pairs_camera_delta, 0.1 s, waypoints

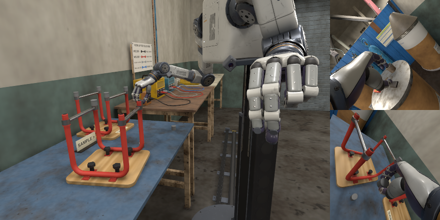R -131 -48 1078, -22 96 17, -76 -6 -65, 21, tips 15 27 124, 24 64 126, 6 64 125, -10 43 56, -22 42 51. L 138 25 268, -16 94 -31, 53 34 77, 40, tips 15 -19 124, 23 -74 126, 6 -75 125, -10 -40 66, -21 -39 60. Base. Camera 1201, -4 -97 -25

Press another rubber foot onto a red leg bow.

R: position x=+0 y=-42 z=-90 rotation rx=+1.9 ry=+4.8 rz=-9.4 grip=-14 thumb thumb_x=+0 thumb_y=+10 thumb_z=-2 index index_x=-1 index_y=-6 index_z=-2 middle middle_x=+1 middle_y=-3 middle_z=-1 ring ring_x=+0 ring_y=+0 ring_z=+1 little little_x=+1 little_y=+0 little_z=+1 | L: position x=+0 y=+1 z=+0 rotation rx=+0.1 ry=-0.1 rz=+0.5 grip=+1 thumb thumb_x=+0 thumb_y=+0 thumb_z=+0 index index_x=+0 index_y=-1 index_z=+0 middle middle_x=+0 middle_y=+0 middle_z=+0 ring ring_x=+0 ring_y=+0 ring_z=+0 little little_x=+0 little_y=+0 little_z=+0 | base forward=+0 left=+0 turn_left=+0.0
